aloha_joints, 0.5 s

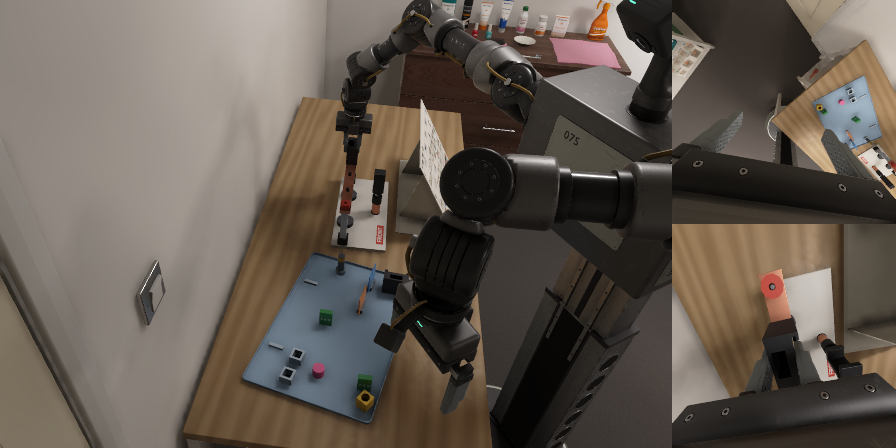R joints 36 97 -92 73 -36 20 19, 163 -789 985, 0 0 -100, -84 54 0, 28. L joints 127 9 -127 71 -74 44 146, 608 177 1339, 0 0 -100, 0 -100 0, 110. Torso joints 933. Base. Camera 929 482 1952, -37 -65 -66, -89 46 5
[2.210, 0.159, -2.224, 1.246, -1.287, 0.762, 2.555, 1.00, 0.623, 1.700, -1.610, 1.280, -0.621, 0.341, 0.325, 0.26, 0.933, 0.000, 0.000, 0.000]

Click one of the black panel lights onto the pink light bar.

[2.210, 0.143, -2.226, 1.233, -1.290, 0.769, 2.555, 1.00, 0.608, 1.656, -1.642, 1.224, -0.577, 0.365, 0.333, 0.15, 0.933, 0.000, 0.000, 0.000]
